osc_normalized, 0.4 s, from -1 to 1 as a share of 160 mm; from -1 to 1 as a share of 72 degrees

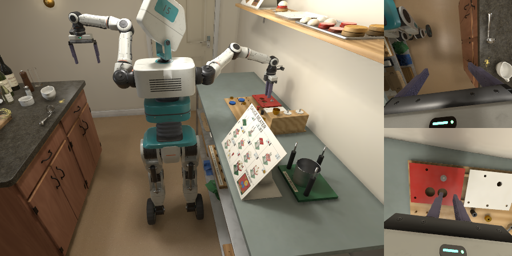R 277 -755 94, -1 -5 -100, -100 0 1, 32. L 329 501 384, 0 0 -100, 0 100 0, 128. Base. Camera -1179 -23 835, 82 -9 -56, -11 -99 -1

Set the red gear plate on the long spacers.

[0.257, 0.034, -0.218, 0.040, 0.005, 0.035, 0.49, 0.000, 0.000, 0.000, 0.000, 0.000, 0.000, -1.00, 0.000, 0.000, 0.000]
